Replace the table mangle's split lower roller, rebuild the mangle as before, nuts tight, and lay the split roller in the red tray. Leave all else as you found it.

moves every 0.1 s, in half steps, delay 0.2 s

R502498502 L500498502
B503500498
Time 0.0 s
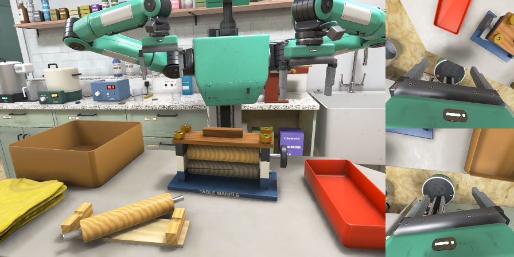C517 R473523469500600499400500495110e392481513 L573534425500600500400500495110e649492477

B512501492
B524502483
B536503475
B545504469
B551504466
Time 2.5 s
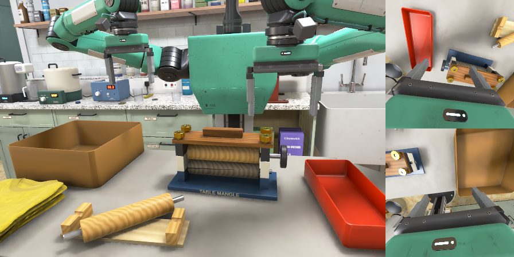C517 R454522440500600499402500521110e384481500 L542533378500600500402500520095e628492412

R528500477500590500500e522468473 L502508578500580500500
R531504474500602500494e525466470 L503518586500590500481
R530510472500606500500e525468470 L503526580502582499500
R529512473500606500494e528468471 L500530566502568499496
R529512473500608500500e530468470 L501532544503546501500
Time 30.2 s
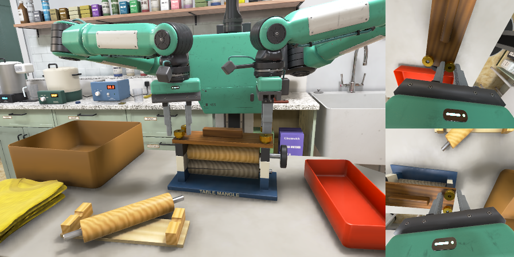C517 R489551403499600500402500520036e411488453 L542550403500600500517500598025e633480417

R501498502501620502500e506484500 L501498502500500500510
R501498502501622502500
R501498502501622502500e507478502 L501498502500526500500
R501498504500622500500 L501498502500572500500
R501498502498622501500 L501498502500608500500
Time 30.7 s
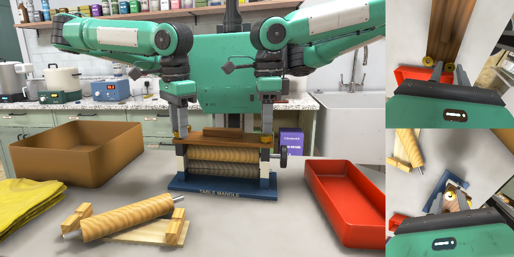C517 R489551402500600500474500597036e412483454 L542549403500600500519500598035e633480417

R501498502499622503500e510476503 L501498502500620500500
R501498502501622502500 L499498503498622501500
R503498501500622500500 L501498502499622503500e502520495
R501498502500622500500 L501498504501622502500
R501498504501620502500e514470504 L501500502500622500500
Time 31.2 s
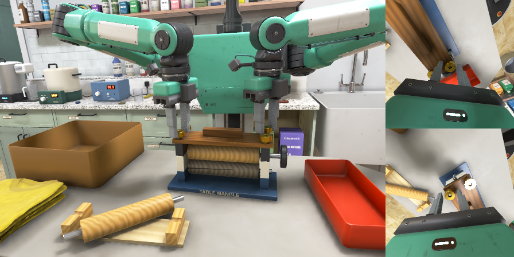C517 R489551402500600500567500574036e414478455 L542549403500600500587500549035e633485415

R501498504501620502500 L499500503500620500500
R501498502501622502500 L501498502500622500500
R501498502501620502500 L501498502500622500500e501518496
R501498502501620502500 L499498503501622502500
R501498502501622502500e522466503 L499498503501622502500
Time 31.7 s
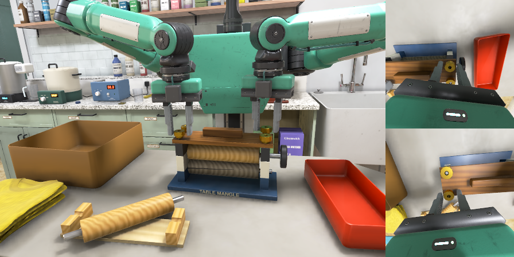C517 R489551403500600500596500473036e417471456 L542549403500600500582500443035e634491414

R501498502499620503500 L501498504498620501500
R503498503499620503500 L501498502498620501500
R501498504500622500500 L501500502500622500500e499516496
R501498502500596500486 L501498502500622500500
R501498502500548500500 L501500502500622500500
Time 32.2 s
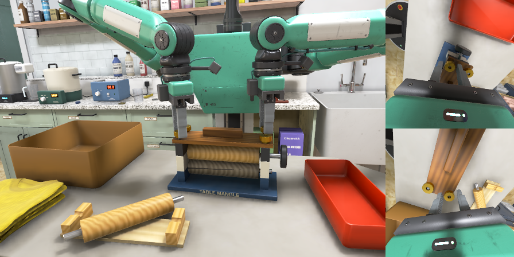C517 R489551403499600500519500402036e422462458 L542549403500600500486500401035e634495413

R501498502500486500500 L501500502501620502500
R501498502500428500500 L501498502501622502500e499514498
R499498503500390500496 L499498503500622500500
R498498501499378498500e479538488 L499498503500620500500
R498498501499378498500 L499498503500622500500
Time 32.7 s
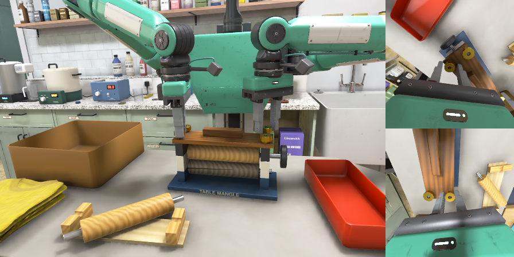C517 R489550403500600500499500400025e423460458 L542549403499600500405499469035e634499413

R499498498499378498500 L501498502500622500500
R499498498499376498500 L501500502500622500500e495510498
R501498496499376498500e487532492 L500500500500622500500
R501498496497378497500 L502498499500594500486
R502498495497378497500 L503498501500546500500
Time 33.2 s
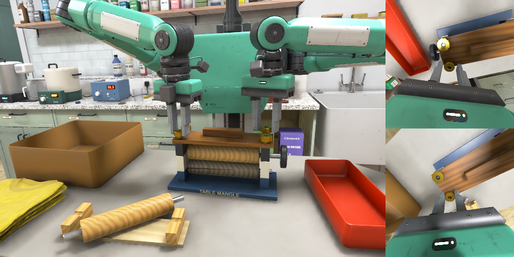C517 R489551403499600501589501455025e417470456 L541549403500600500430500571035e634502412

R502498495497378497500e489530493 L501500502500486500500
R504498494499378496500 L501500502500428500500
R505498496499376496500 L501500502500392500500
R505498496499376496500e492528494 L501500502500378500495e500488500
R508498497499378496500 L501500504500376500500
